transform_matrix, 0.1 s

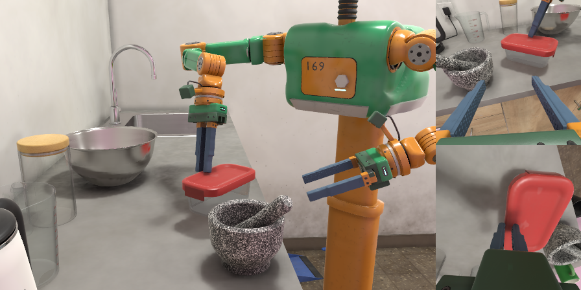R 379 -154 107, 30 16 -94, -9 99 14, 11. L 322 79 105, 54 -75 -38, -81 -58 0, 80. Camera 960 418 378, -71 -65 -26, -67 74 -1
right matrix: -0.951 -0.091 0.296 0.379 -0.043 0.985 0.165 -0.154 -0.307 0.144 -0.941 0.107; gripper: 0.011
left matrix: 0.220 -0.812 0.540 0.322 -0.304 -0.583 -0.753 0.079 0.927 0.002 -0.375 0.105; gripper: 0.080

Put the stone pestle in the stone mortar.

right matrix: -0.944 -0.169 0.285 0.384 -0.119 0.976 0.184 -0.154 -0.309 0.140 -0.941 0.102; gripper: 0.007
left matrix: 0.220 -0.812 0.540 0.322 -0.304 -0.583 -0.753 0.079 0.927 0.002 -0.376 0.105
